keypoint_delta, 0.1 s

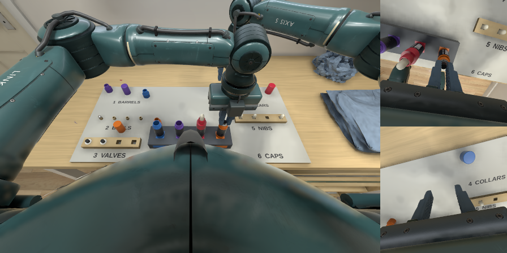R 140 357 452, 0 100 0, 100 0 0, 46. L 102 346 244, 1 100 0, 100 -1 1, 11. Base. Head 0 57. Camera 480, 0 84 54, 100 0 0

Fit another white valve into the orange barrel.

L500499500515500500485500500 B500500500
